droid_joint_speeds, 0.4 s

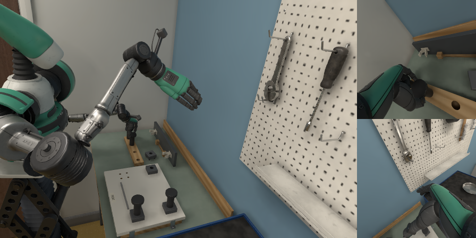R joints 94 46 -57 104 -114 85 -73, 535 -109 575, 34 66 -67, 82 -56 -13, 96, tips 15 -12 123, 21 106 124, 4 106 125, -13 107 122, -28 104 102. L joints -15 25 17 110 -2 -79 56, 357 488 67, 0 -1 -100, -46 -89 1, 31, tips 15 -15 124, 15 -78 125, 7 -44 66, -9 -40 59, -21 -41 54. Torso joints 450. Base. Camera 384 -870 852, 17 88 -44, 98 -13 11

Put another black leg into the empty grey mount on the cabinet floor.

[0.00, 0.00, 0.00, 0.00, 0.00, 0.00, 0.00, 0.00, 0.000, 0.000, 0.000, 0.000, 0.000, 0.000, 0.000, 0.000, 0.000, 0.000, 0.000, 0.000, 0.000, 0.000, 0.000, 0.10, 0.04, -0.09, 0.20, -0.01, -0.29, 0.03, 0.83, 0.000, 0.000, 0.000, 0.000, 0.000, 0.000, 0.000, -0.001, -0.005, -0.001, -0.001, -0.003, -0.001, -0.003, -0.006, 0.000, 0.000, 0.000, 0.000]
